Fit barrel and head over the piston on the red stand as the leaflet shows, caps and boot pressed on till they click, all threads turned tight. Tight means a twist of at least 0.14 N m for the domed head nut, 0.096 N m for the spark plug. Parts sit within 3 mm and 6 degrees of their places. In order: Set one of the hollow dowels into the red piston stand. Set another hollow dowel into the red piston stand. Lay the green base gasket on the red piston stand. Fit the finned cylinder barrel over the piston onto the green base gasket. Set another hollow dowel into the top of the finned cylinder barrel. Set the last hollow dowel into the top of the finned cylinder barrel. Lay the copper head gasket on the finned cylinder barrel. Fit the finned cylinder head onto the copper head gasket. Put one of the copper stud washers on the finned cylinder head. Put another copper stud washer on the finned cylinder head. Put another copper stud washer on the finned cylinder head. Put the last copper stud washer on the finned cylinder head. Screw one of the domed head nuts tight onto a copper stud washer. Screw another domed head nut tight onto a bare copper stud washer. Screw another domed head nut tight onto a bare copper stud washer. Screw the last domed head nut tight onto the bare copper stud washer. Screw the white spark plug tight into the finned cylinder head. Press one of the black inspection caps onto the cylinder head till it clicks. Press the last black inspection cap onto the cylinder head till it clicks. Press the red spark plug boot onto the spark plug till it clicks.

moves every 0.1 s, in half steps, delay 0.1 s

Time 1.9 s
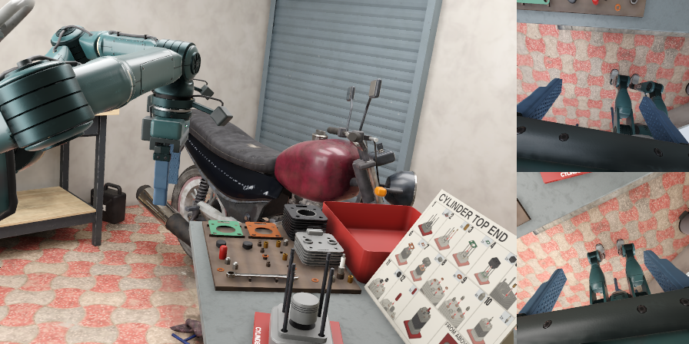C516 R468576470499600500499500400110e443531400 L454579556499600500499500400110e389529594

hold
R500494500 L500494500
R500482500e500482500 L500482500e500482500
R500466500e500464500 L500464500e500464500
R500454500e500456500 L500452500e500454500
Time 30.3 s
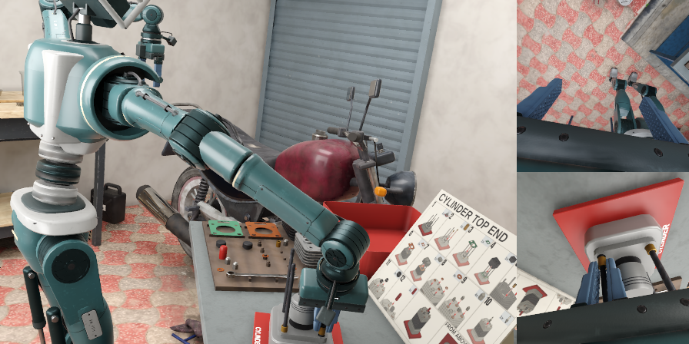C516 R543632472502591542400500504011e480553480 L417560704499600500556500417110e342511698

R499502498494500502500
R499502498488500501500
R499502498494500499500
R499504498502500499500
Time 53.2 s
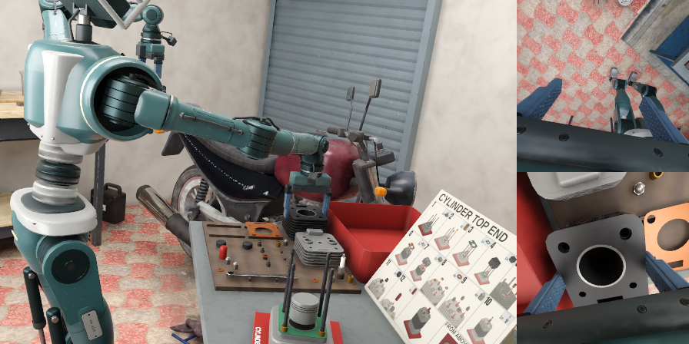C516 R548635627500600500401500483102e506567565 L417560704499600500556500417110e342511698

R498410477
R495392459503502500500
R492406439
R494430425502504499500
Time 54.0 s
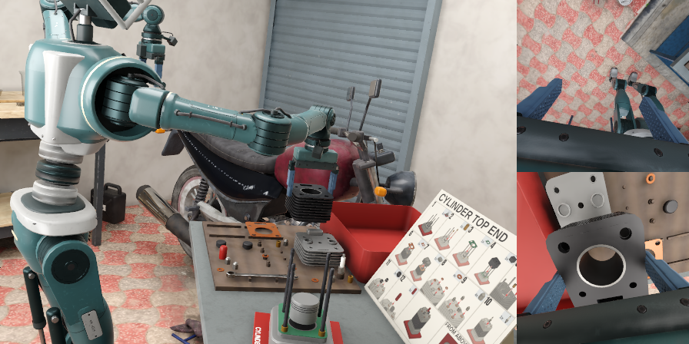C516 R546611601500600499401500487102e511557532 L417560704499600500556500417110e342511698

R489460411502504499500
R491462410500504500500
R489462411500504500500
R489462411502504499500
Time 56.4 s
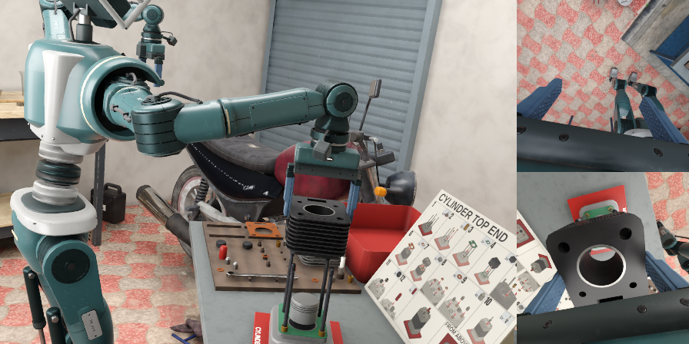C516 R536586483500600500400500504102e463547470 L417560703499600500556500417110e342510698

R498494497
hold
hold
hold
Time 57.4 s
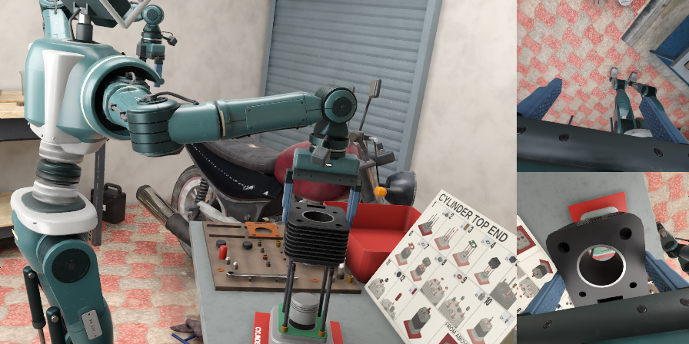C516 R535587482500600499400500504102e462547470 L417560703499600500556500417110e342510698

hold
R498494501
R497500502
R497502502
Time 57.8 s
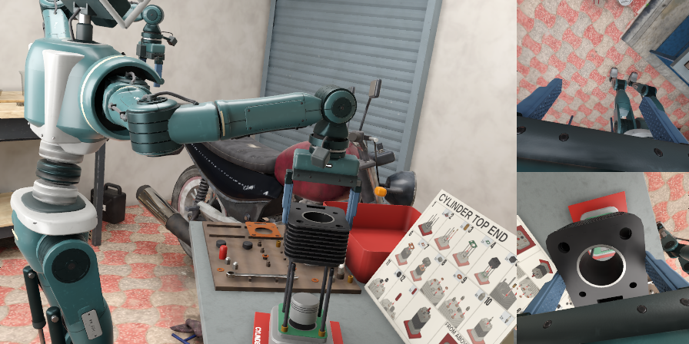C516 R535588482500600500400500504102e462547470 L417560703499600500556500417110e342510698

R500500503
hold
R497490502
hold
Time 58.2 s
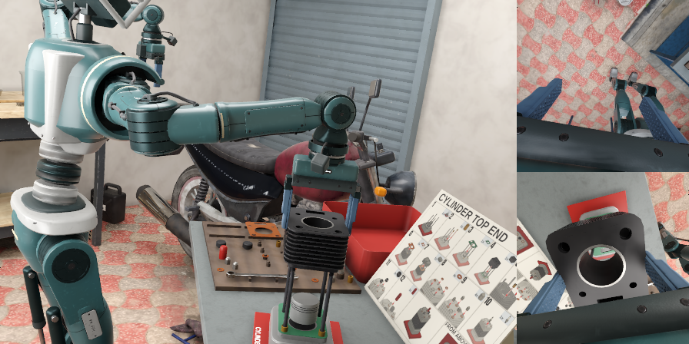C516 R535590482500600499400500504102e462547470 L417560703499600500556500417110e342510698

hold
R498504501
R498522501
R497538502
R497546502
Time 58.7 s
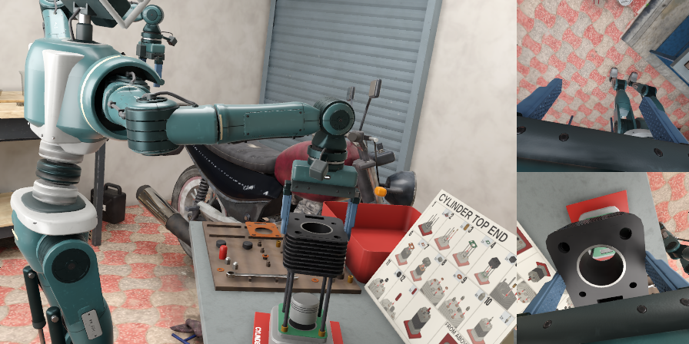C516 R535595482500600500400500504102e461547469 L417560703499600500556500417110e342510698

R497548502
R498540501
R497526502
R497512502
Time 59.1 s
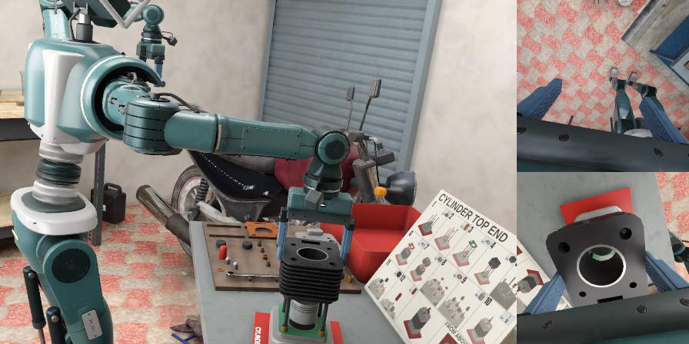C516 R535606482500600500400500504102e460547469 L417560703499600500556500417110e342510698

R498506501
R498508501
R498522501
R497532502e506508501
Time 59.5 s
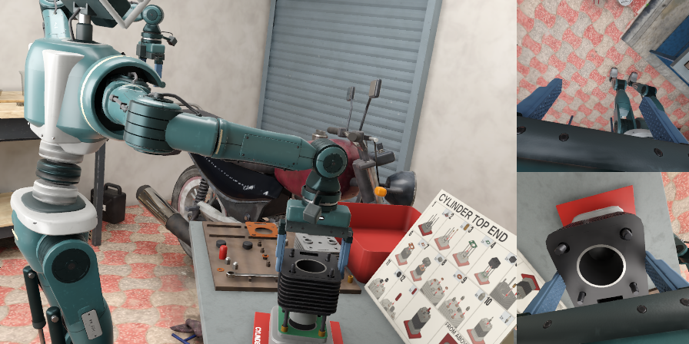C516 R535613482500600500400500504102e461547469 L417560704499600500556500417110e342510698

R497524502
R500508503
R497500502
R497498502
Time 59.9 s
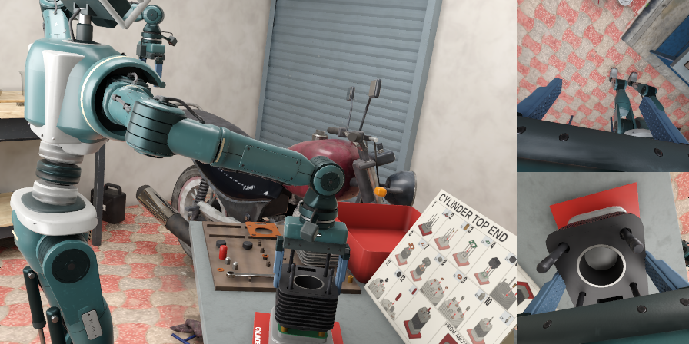C516 R535620482500600499400500504102e462548470 L417560703499600500556500417110e342511698

R497498502
R500498503
R500494503
hold
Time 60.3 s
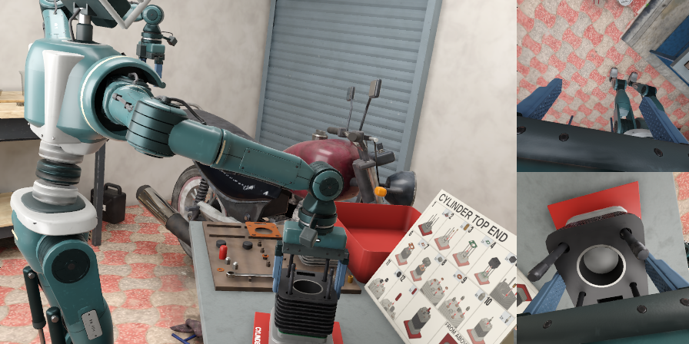C516 R535622482500600499400500504102e463548470 L417560703499600500556500417110e342511698

R497490502
hold
R498488501
hold
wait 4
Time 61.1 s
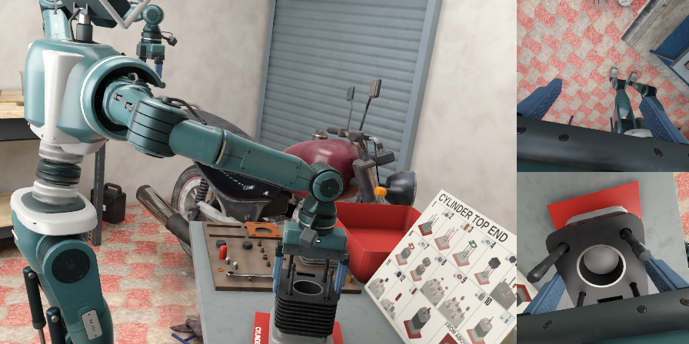C516 R535622482500600500400500504102e463548470 L417560703499600500556500417110e342511698

hold
hold
R498488501500500500510
R498498501500500500507
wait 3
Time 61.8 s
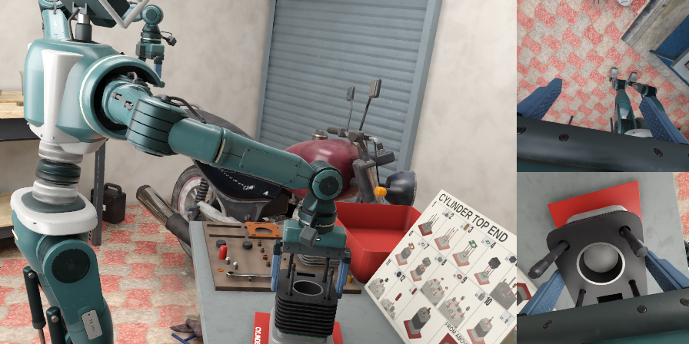C516 R535621482500600500400500504109e463548470 L416560704500600500556500417110e342511698

R497492500
R497478500
R498454501
R501426502
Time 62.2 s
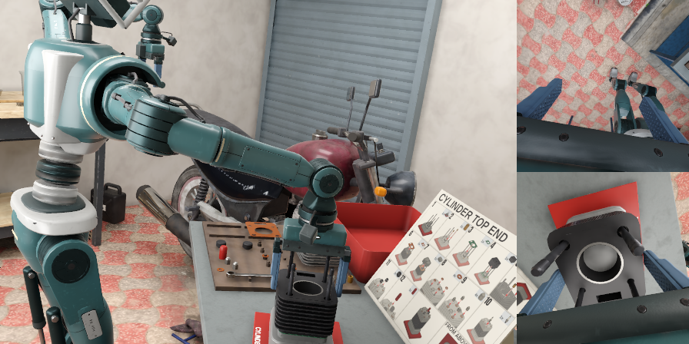C516 R535618482500600500400500504109e462547470 L417560704500600500556500417110e342511698

R501416502
R498420501
R498438501e499506498
R500460500
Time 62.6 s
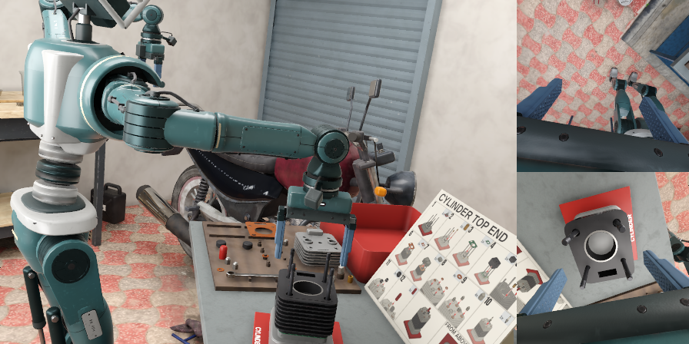C516 R535601483500600500400500504109e460547469 L417560704499600500556500417110e342510698

R501480502
hold
hold
R500500500
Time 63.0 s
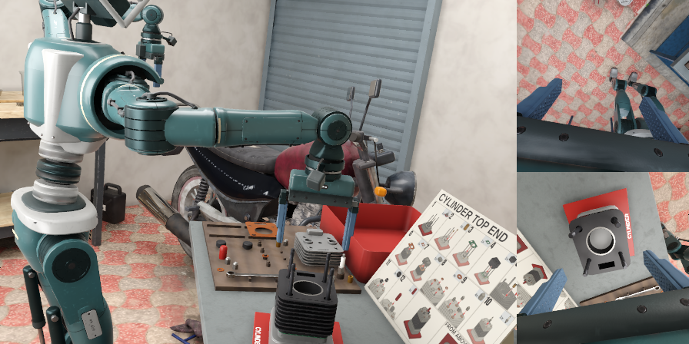C516 R535597483500600500400500504109e461547469 L417560704499600500556500417110e342510698

hold
hold
R503502498
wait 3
R509500518500498500460
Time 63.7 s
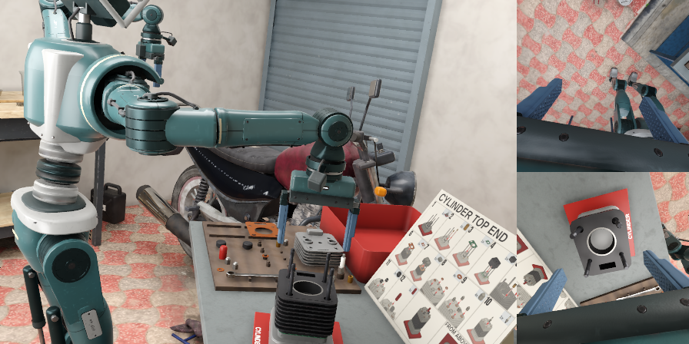C516 R535597482500600500400500504109e461547469 L417560704500600500556500417110e342510698

R521504542500494500460
R537510570500490500460
R549518590500486500460
R555526601500484500460
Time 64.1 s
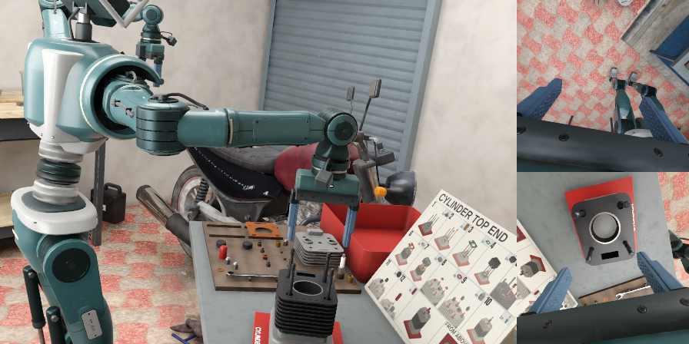C516 R541599494500600500400500498083e471548474 L417560704500600500556500417110e342510698

R554532600500486500460
R554540600500486500460
R552544601502484499460
R551544599502484499500
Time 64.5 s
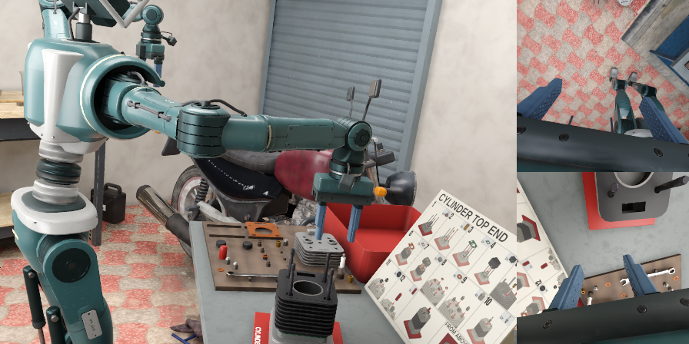C516 R553607516499600500401499487047e487551485 L417560704500600500556500417110e342510698

R551544596499486498500
R551544596499486498500
R553544598502484499500
R551548596502484499500
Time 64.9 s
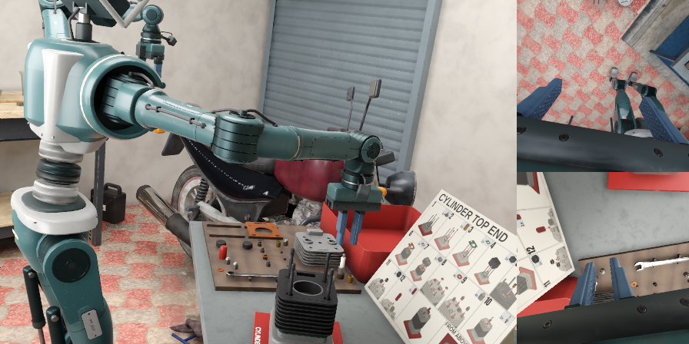C516 R562616535500600500403499477021e497554498 L417560704500600500556500417110e342510698

R548556589500486500500
R534574562499490498500
R519582533
R508570511
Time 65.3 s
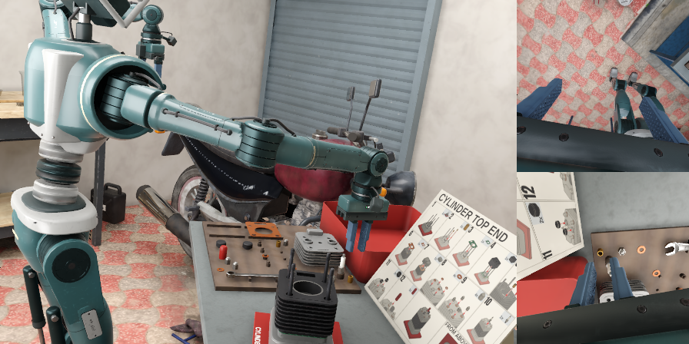C516 R572629554499600500406499467021e507561518 L417560704499600500556500417110e342510698

R502542503
R500520500
hold
hold
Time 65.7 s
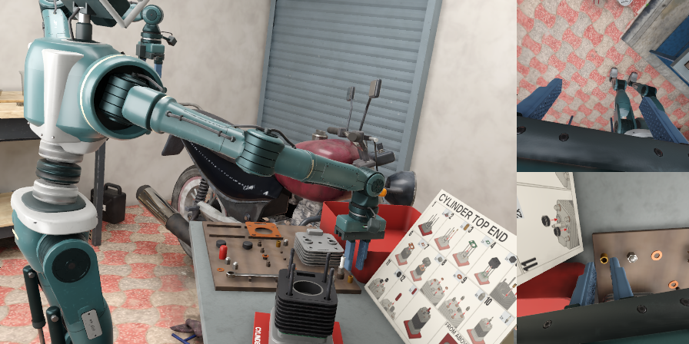C516 R573639555500600500406500467021e507566523 L417560704500600500556500417110e342510698

hold
R498514501
R496528505
R496532505
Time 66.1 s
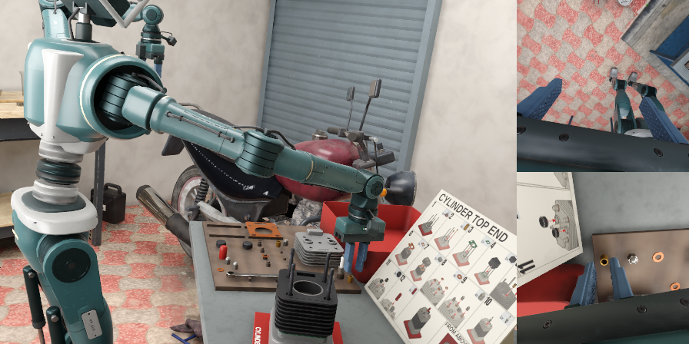C516 R572641555500600500406500467021e507566523 L417560704500600500556500417110e342510698

R498526501
R500516500
hold
hold
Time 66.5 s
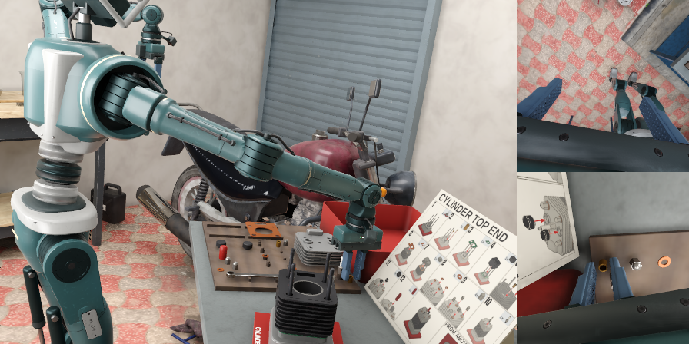C516 R572646556500600500406500467021e507569525 L417560704500600500556500417110e342510698

hold
R500500500500500500479
hold
hold
hold
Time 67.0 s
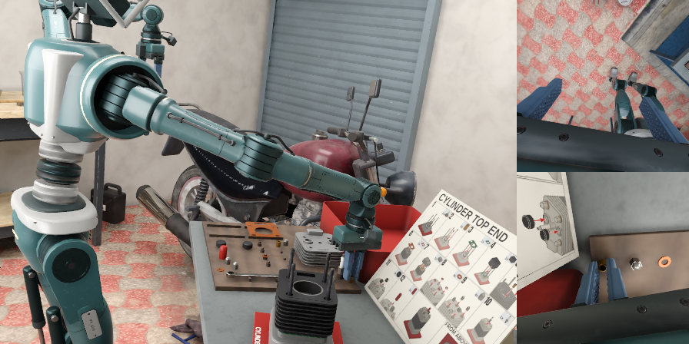C516 R572646556500600500406500467011e507569525 L417560704500600500556500417110e342510698

hold
hold
R499488498
R496470495
R487450475500502500500
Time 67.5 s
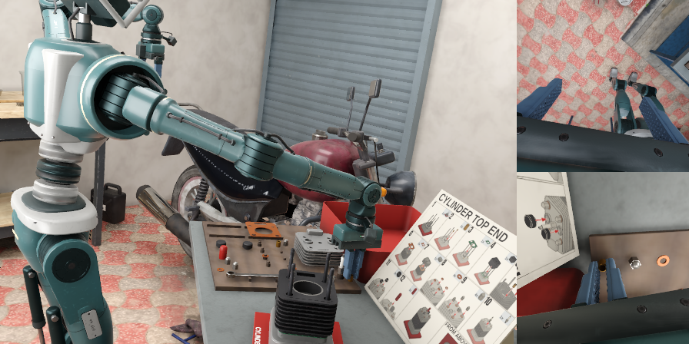C516 R572643555500600500406500467011e507567523 L417560704499600500556500417110e342510698

R471436447501506502500e478458417
R457432422501510502500e469456401
R450434413501512502500e454460397
R449438411500512500500e448462406
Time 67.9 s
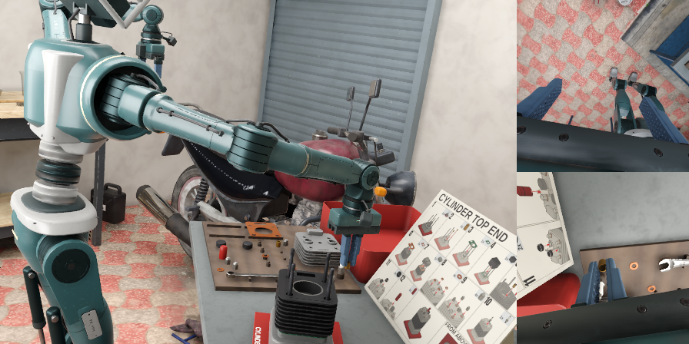C516 R564629541500600500404500473011e500559502 L417560704499600500556500417110e342511698

R449438408498512501500
R449438408500512503500
R449438408501512502500
R449438408501512502500
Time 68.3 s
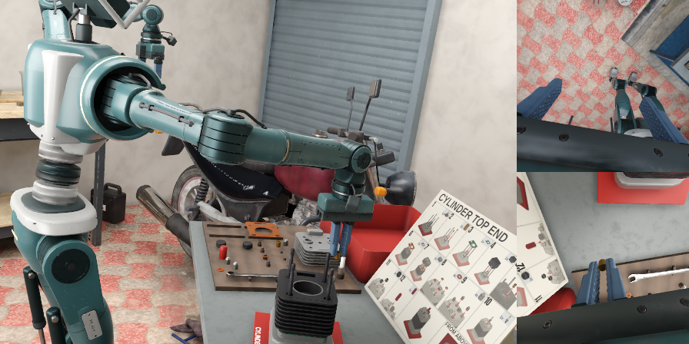C516 R553615520500600500402500482011e486552485 L417560704499600500556500417110e342511698

R449438411500512500500
R449442411500512500500
R448448406500512503500
R447456402500512503500
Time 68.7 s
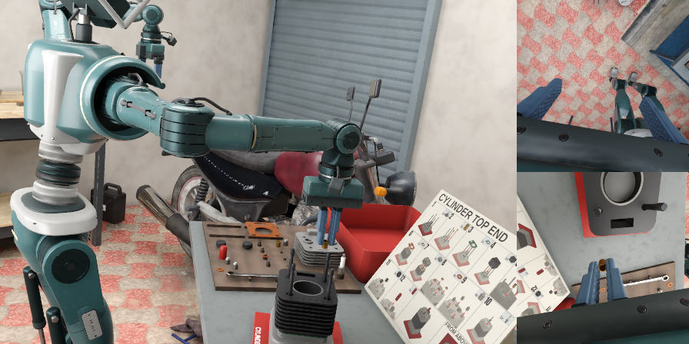C516 R542602500500600500400500491011e471548474 L417560704499600500556500417110e342511698

R446468400500514500500
R445478402500514500500e430494472
R447490405498512501500
R458502424498510501500
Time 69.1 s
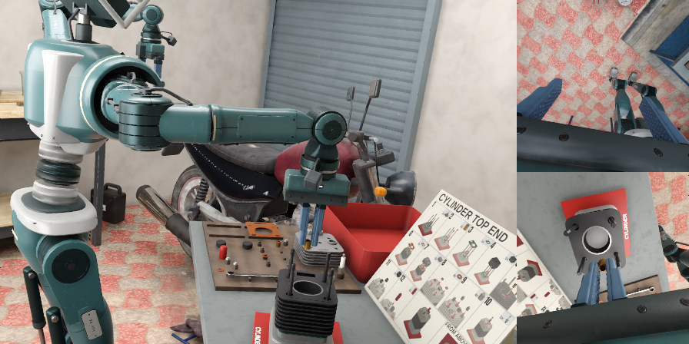C516 R530597478500600500400500501011e455546468 L417560704500600500556500417110e342510698

R474512452500506500500
R489512478500502500500
R497506492
hold
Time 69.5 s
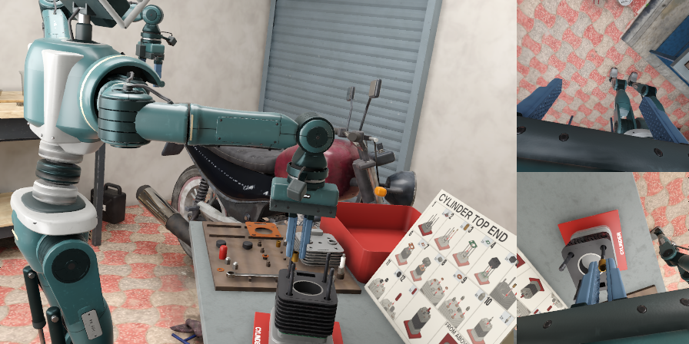C516 R526599471500600500400500504011e451545467 L417560704500600500556500417110e342511698

hold
R498504501
R498510501
R500512500
R501510502
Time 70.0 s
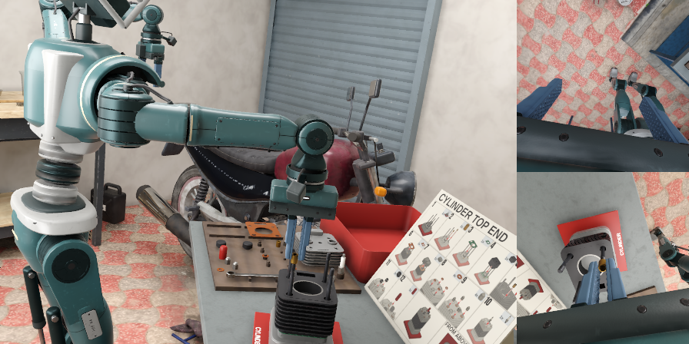C516 R526600471500600500400500504011e451545466 L417560704500600500556500417110e342510698

R501508502
hold
hold
R501502502
R501496502
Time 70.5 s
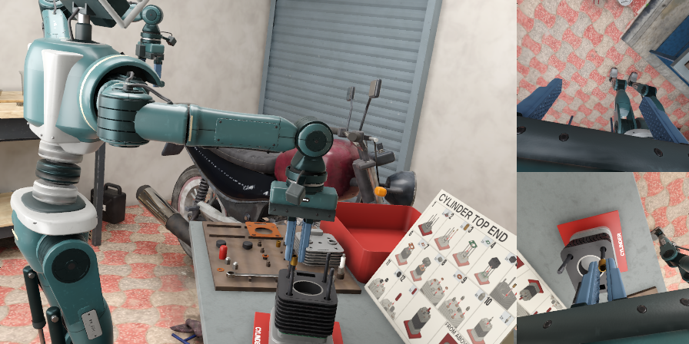C516 R526600471500600500400500504011e451545466 L416560704500600500556500417110e342511698

hold
R500498503
R498504501
R500508500
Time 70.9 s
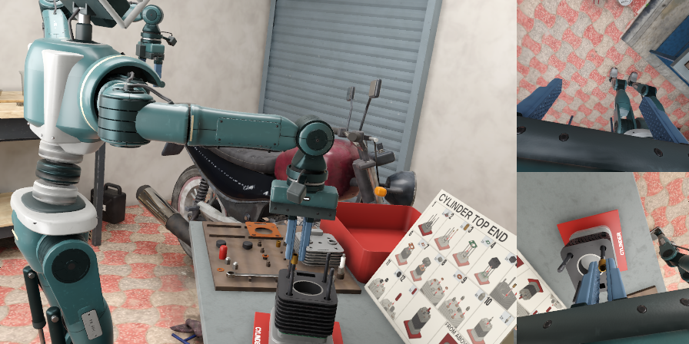C516 R526600472500600500400500504011e451545467 L417560704500600500556500417110e342511698

hold
R500502500
hold
hold
R500514500
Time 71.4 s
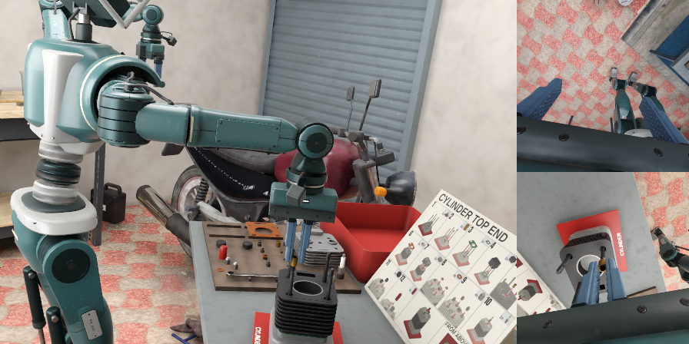C516 R526601472500600500400500504011e451545467 L417560704500600500556500417110e342510698

R500530500
R500546500
R500554500e503508500
R502546499e503510500
